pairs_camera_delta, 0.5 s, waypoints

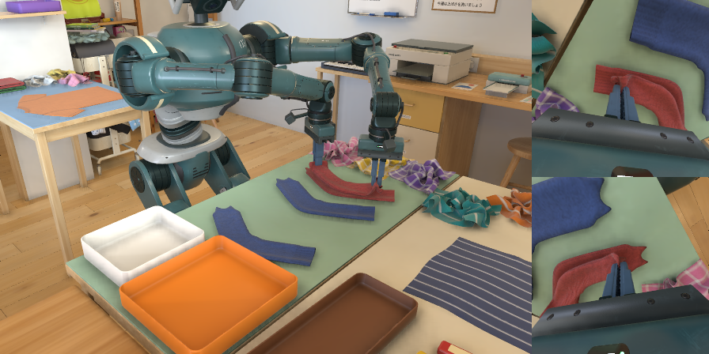R 153 -49 1321, 1 90 43, -30 -41 86, 3. L 294 10 1192, 0 90 43, -97 -11 23, 3. Base. Camera 565, -1 -91 -42

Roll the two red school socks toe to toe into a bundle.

R: position x=-6 y=+2 z=-5 rotation rx=+0.1 ry=-0.1 rz=+0.0 grip=+40 | L: position x=-5 y=+2 z=-5 grip=+40 | base forward=+0 left=+0 turn_left=+0.0
